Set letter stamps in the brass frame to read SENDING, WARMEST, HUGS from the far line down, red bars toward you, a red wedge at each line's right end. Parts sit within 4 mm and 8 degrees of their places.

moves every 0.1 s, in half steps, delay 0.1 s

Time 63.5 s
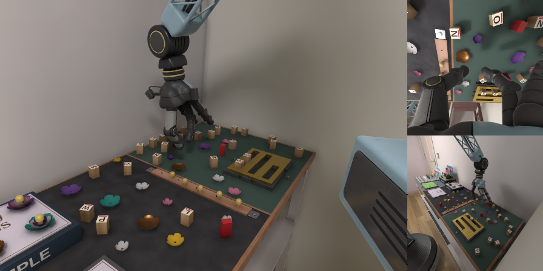C523 R490577428516599500544493590026t500474675i530625657m500523678r470625657e541433367

R430504491506496520500
R460516496504498512500
R484524499503498505500
R497518499
R500506500
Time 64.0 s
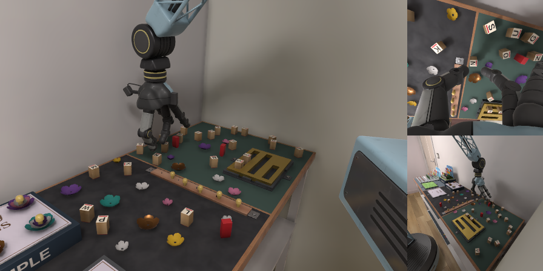C523 R474580426503600505541494591026t500474675i530625657m500523678r470625657e538435366

hold
hold
R514494493498504501500
R528486484496508502500
R542476476496512502500
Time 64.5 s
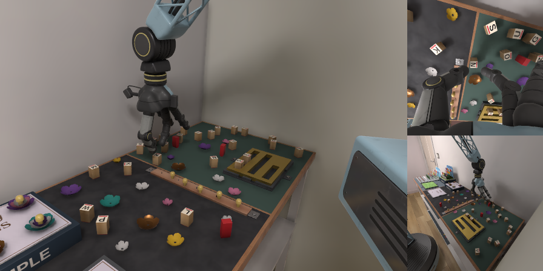C523 R474580426502600505542495591026t500474675i530625657m500523678r470625657e538434366

R550472470496514502500
R553472468496514502500
R551474469495514503500
R540480477496510502500
R528486484497508499500
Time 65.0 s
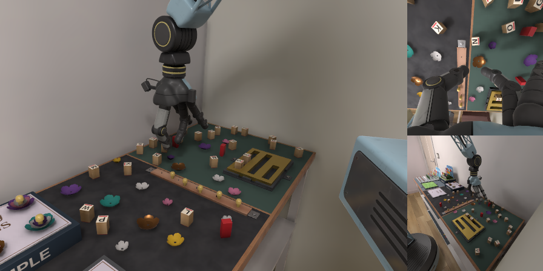C523 R487574418500600502553499585026t500474675i530625657m500523678r470625657e547422362

R513494491497504499500
R505498497
hold
hold
hold
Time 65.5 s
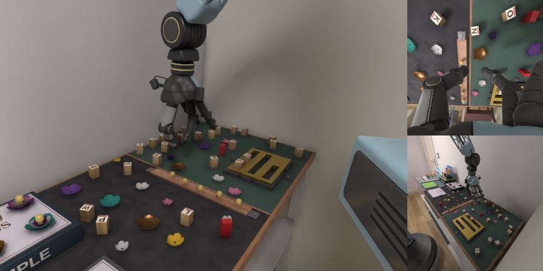C523 R491572416500600500556500583026t500474675i530625657m500523678r470625657e549419361

hold
R486502507502496499500
R469506518502492499500e486522512
R451512528504486498500e477536516
R442516537505482497500
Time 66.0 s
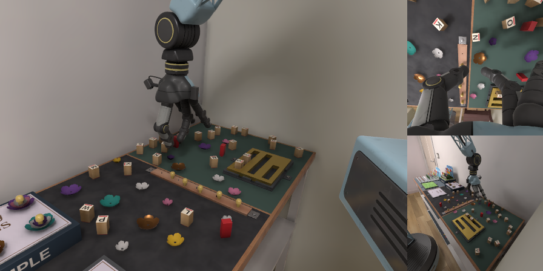C523 R486573418501600501552499585026t500474675i530625657m500523678r470625657e548421362

R440518536505482497500
R447524532504484500500
R468530521504490500500
R488528508
R497516499
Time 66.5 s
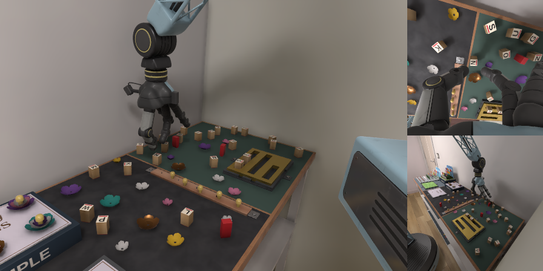C523 R474579426502600505540495591026t500474675i530625657m500523678r470625657e539434366

hold
hold
hold
R500500500
hold
R505494497498502501500
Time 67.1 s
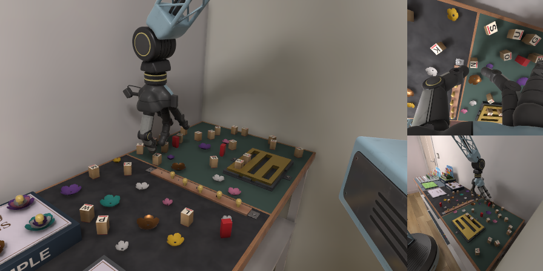C523 R473580426502600505540494591026t500474675i530625657m500523678r470625657e538435366

R516484492496508502500
R527474486496514502500
R533468481495520503500
R534466483495520503500
R528472488496514502500
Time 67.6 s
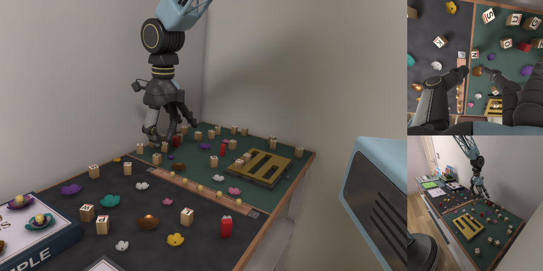C523 R479575423500600502551498586026t500474675i530625657m500523678r470625657e542429365

R516482492496508500500
R506494495497504499500
hold
hold
hold
R486504507502492499500
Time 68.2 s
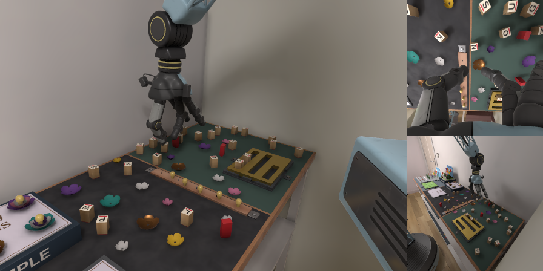C523 R482572421500600500556500583026t500474675i530625657m500523678r470625657e545425364

R472512515504484498500
R461524520505478497500
R459530521507476496500
R474532516505484497500
R489530506
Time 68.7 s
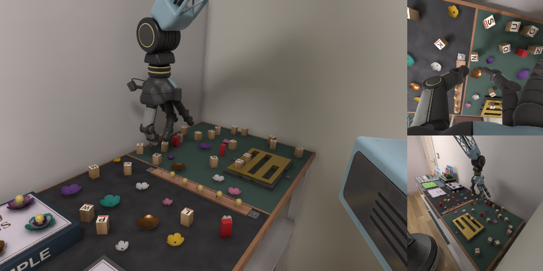C523 R475576425502600504543496590026t500474675i530625657m500523678r470625657e540432365

R498518501
R500506500501500502500
hold
hold
hold
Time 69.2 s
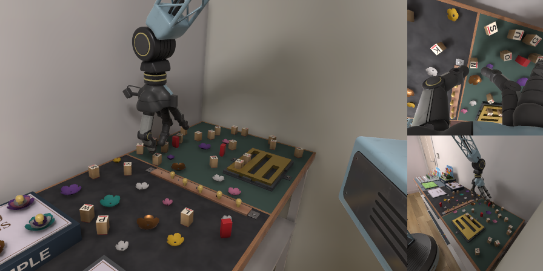C523 R473581426502600505540495591026t500474675i530625657m500523678r470625657e538435366

R511490494498506501500
R521478489496512502500
R532468483496516502500e529466496
R535466480495518503500
R531470482495518503500
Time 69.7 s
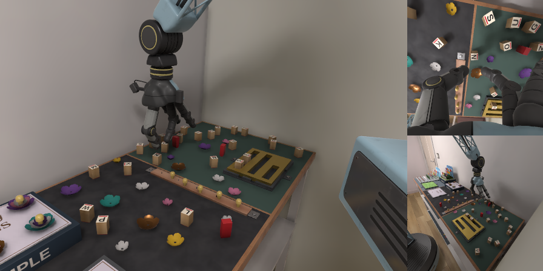C523 R478576423501600503549497587026t500474675i530625657m500523678r470625657e541430365

R523478488496514502500
R512488494
hold
hold
hold
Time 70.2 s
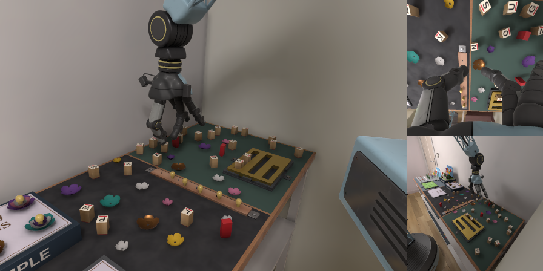C523 R482572421500600501555500583026t500474675i530625657m500523678r470625657e546424364

R486506507502492499500
R472512516504484498500
R461522520504478495500
R459530521507476496500
R472534515505484497500
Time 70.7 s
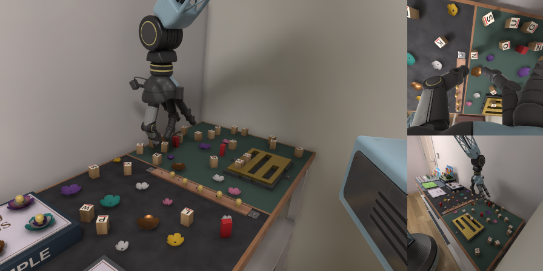C523 R476575425502600503545497589026t500474675i530625657m500523678r470625657e542429365

R490530507
R498518501
R499506498501500502500
hold
hold
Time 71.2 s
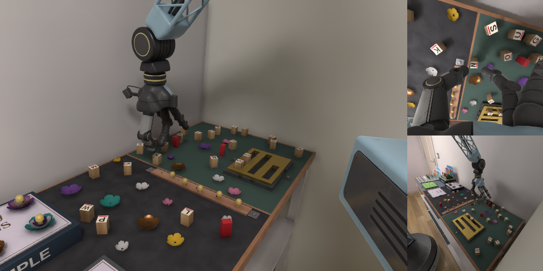C523 R473581426502600505540495591026t500474675i530625657m500523678r470625657e538435367

hold
hold
R511490494498506501500
R523478488496512502500
R532468483496516502500
R536466482495518503500
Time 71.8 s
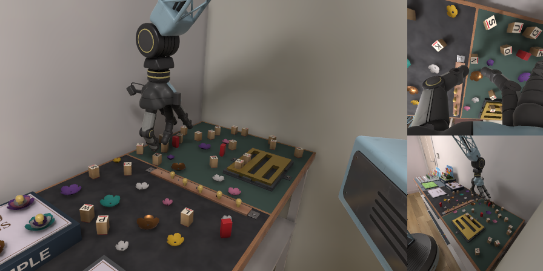C523 R476578425502600503545496589026t500474675i530625657m500523678r470625657e540432366

R530470484495518503500
R523478488496514502500
R512488492
hold
hold
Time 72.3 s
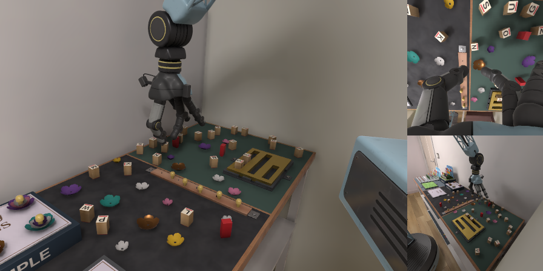C523 R482572421500600501555499583026t500474675i530625657m500523678r470625657e545424363

hold
R486506507502492499500
R472512516504484498500
R461522520505478497500
R459530521507476496500
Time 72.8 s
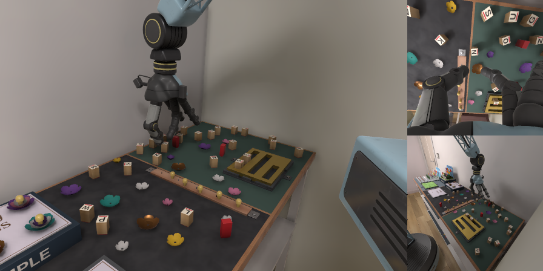C523 R478574424501600502549498587026t500474675i530625657m500523678r470625657e543427364

R474532516505484497500
R489532506
R498518501
hold
hold
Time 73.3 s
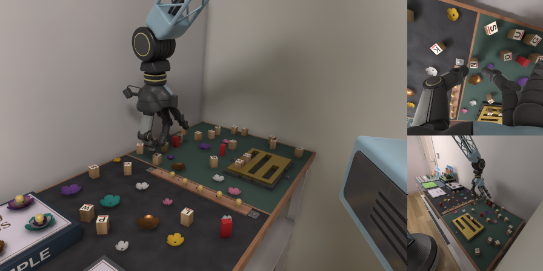C523 R473581426502600505540495591026t500474675i530625657m500523678r470625657e538435366

R502500499500498500500
Re507502505
R502500499500500500500
hold
R502496499
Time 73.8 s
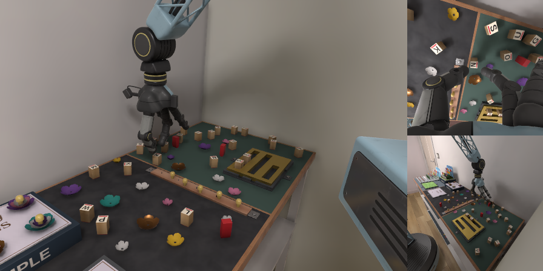C523 R474581426502600505540495592026t500474675i530625657m500523678r470625657e538435367

R509490495498506501500
R520480490496512502500
R532470483495518503500
R536464482495520503500
R532468483496518502500
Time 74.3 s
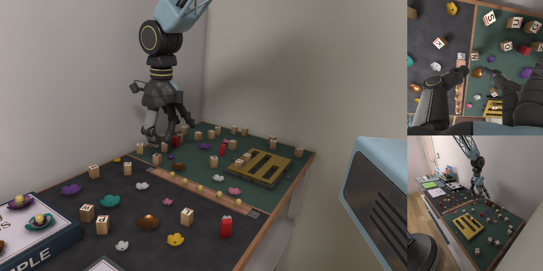C523 R478576423501600502549497587026t500474675i530625657m500523678r470625657e542430366

R523478488496514502500
R511490494
R502496499
hold
hold
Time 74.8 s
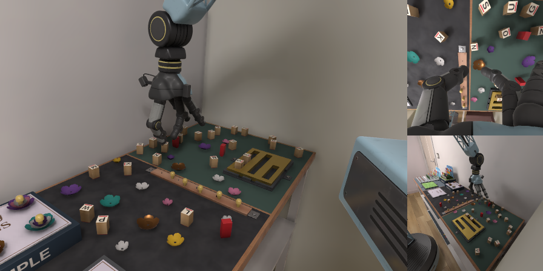C523 R482572421500600500556500583026t500474675i530625657m500523678r470625657e546425364

R488506508502492499500
R474512516504484498500
R461522520504478495500
R457530522507476496500
R472534515505484497500
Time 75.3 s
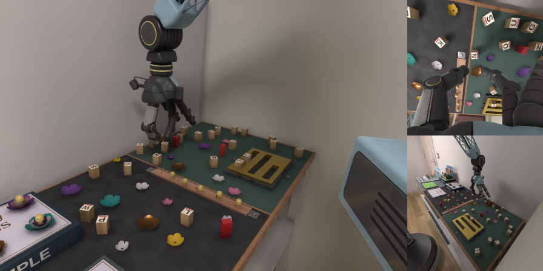C523 R476575425502600503545497589026t500474675i530625657m500523678r470625657e542429365

R489530506
R498516501501498502500
R500506500
hold
hold
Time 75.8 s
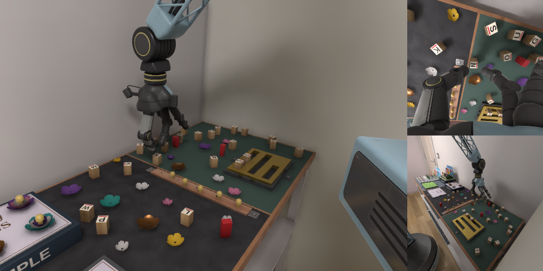C523 R473581426502600505540495592026t500474675i530625657m500523678r470625657e538435367

R511488494500506500500
R523478488498512501500
R531468482495518503500
R536466482495520503500
R530470484495518503500
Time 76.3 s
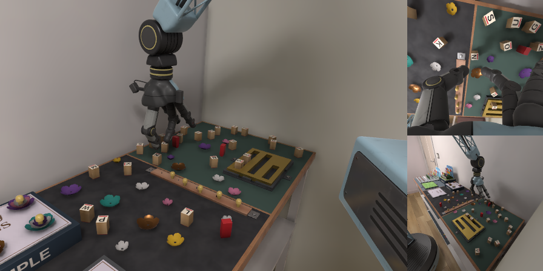C523 R478576423501600503549497587026t500474675i530625657m500523678r470625657e541430365

R523478488496512502500
R512488494496506500500
R504496498497502499500
hold
hold
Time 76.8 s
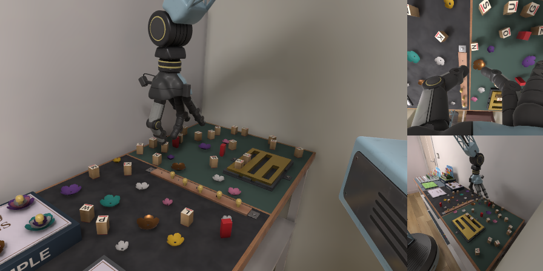C523 R482572421500600500556500583026t500474675i530625657m500523678r470625657e545425363

R488504506502492499500e495512507
R472512515505484497500e485524510
R462524522507478496500e472536510
R460530523507476496500
R472532515504484498500
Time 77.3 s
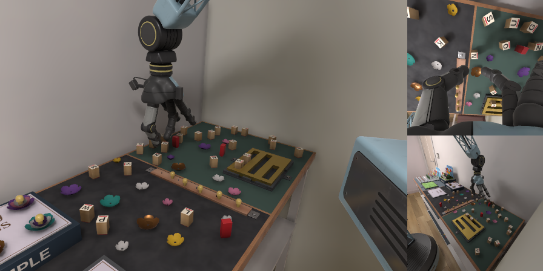C523 R476575425502600503545496589026t500474675i530625657m500523678r470625657e542430365

R489530506503494501500
R500518500
R502506499
R500500500500500500500
hold
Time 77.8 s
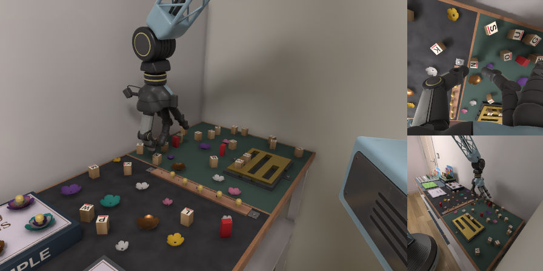C523 R473581426502600505540494591026t500474675i530625657m500523678r470625657e538435367

hold
R502518499t500499500m500502500
R500538500
R500542500
R500530500
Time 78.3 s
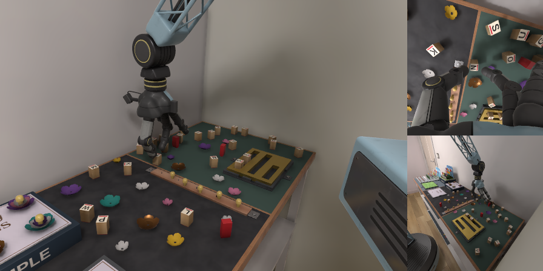C523 R473586426503600505540495592028t500474675i530625657m500525678r470625657e537438368

R500514500
hold
hold
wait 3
Rt500503500m500497500
Rt500504500m500496500
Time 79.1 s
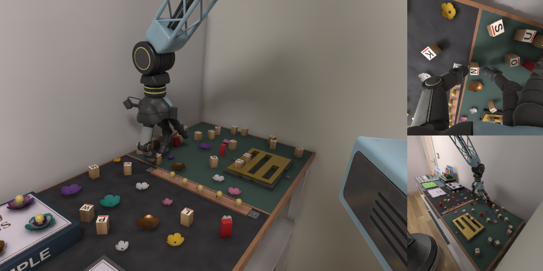C523 R473589426502600505540495592029t500473675i530625657m500525678r470625657e536440369

Rm500496500
Rt500504500m500496500
Rt500504500m500496500
Rt500504500m500496500
Rt500499500m500499500
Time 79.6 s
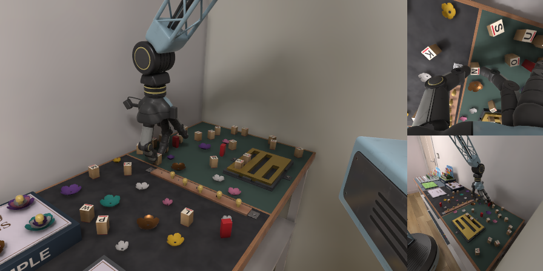C523 R473589426502600505540495592018t500478676i530625657m500520678r470625657e536440369

Rt500509497i500498502m500484494r500498502
Rt500519491i500494505m500470485r500494505
Rt500525488i500491508m500464480r500491508
Rt500523489i500491507m500467482r500491507
Rt500523490i500492506m500467483r500492506
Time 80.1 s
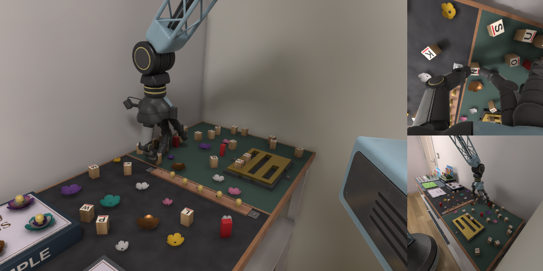C523 R473589426502600505540495592013t500480675i530618663m500517677r470618663e536440369

Rt500523490i500492506m500466483r500492506
Ri500492505r500492505
Ri500492505r500492505
R502490499
R502474499i500494504r500494503
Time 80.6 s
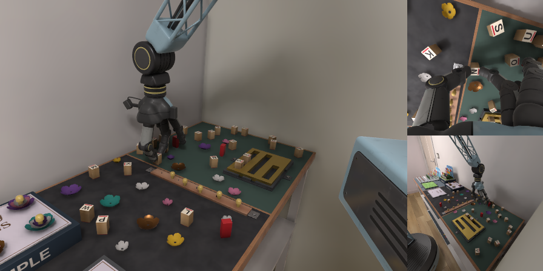C523 R473589426502600505540495592013t500480675i530606671m500517677r470606671e536440369

R510458502500506500500i500494503m500467483r500494503
R524448503502518499500
R552450509504536498500t500522490i500498501r500495503
R582460514504556495500i500497501r500495502
R604474518504570495500
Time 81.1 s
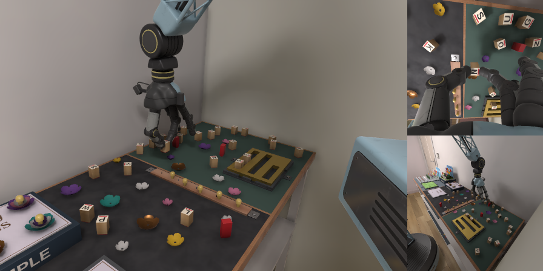C523 R481577428504600506557492582013t500480675i530600674m500517677r470599675e539431365

R613482518503578494500e517466485
R616486519504580491500i500497501r500498501e514474488
R617490521504580491500
R617494523502580490500
R617494523500580491500
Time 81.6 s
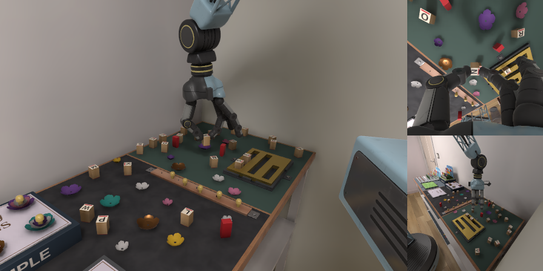C523 R512573432514599503596486523013t500480675i530595676m500517677r470595676e543422360

R613496523500578491500
R606500522497574490500
R592506518496564493500
R575512515497552495500
R554520508497534495500
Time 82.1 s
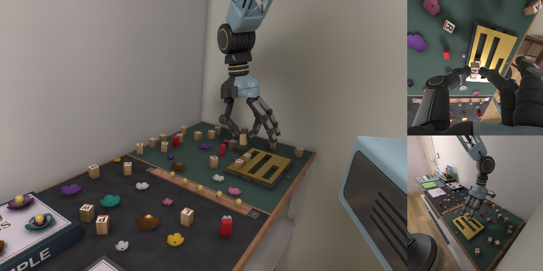C523 R540573437518598491588480458013t500480675i530595676m500517677r470594677e548423364

R527526504498516496500
R505524502
hold
hold
R500500500
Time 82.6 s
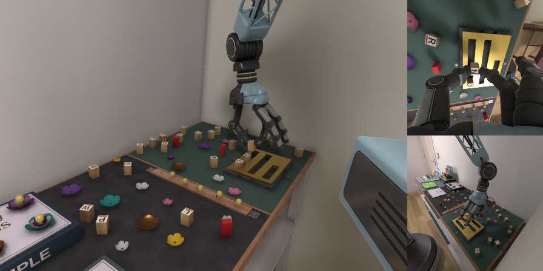C523 R545578438519597487583477448013t500480675i530595676m500517677r470594677e548428367

hold
R500510500e504506507
R498528501e498520514
R496538502499502498500e495526516
R496528502e495520512
R498516501e497512506
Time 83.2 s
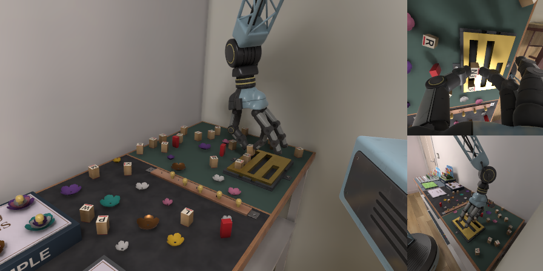C523 R545583438519597487582477448013t500480675i530595676m500517677r470594677e548431370

R498508501e496506502
R500506500504500507500
R505506497512500519500
R507504492513500520500
R499502489508500512500
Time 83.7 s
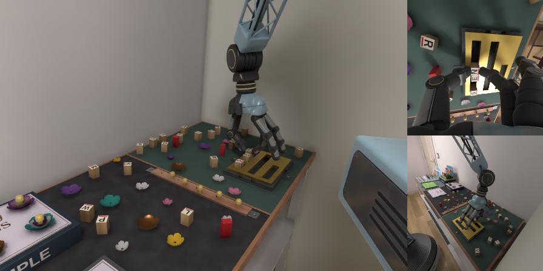C523 R545586438514599490583483447013t500481675i530595676m500517677r470594677e551430371

R492502488
R491502487501500502500
R494500488
R492500488
R491502487501500502500
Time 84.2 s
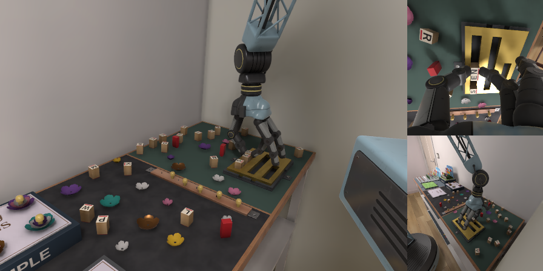C523 R544587435509599494584490446013t500481675i530595676m500517677r470594677e553427369

R492502488
R492500488
R492500488501498502500
R494502488
R494502488501500502500
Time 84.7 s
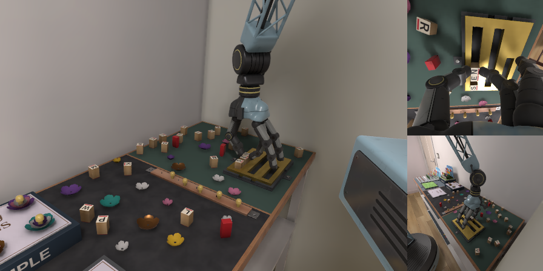C523 R541587432508600495584491447013t500481675i530595676m500517677r470594677e552425368

R492502488
R492500488501500502500
R494500489
R496502493
R498504496
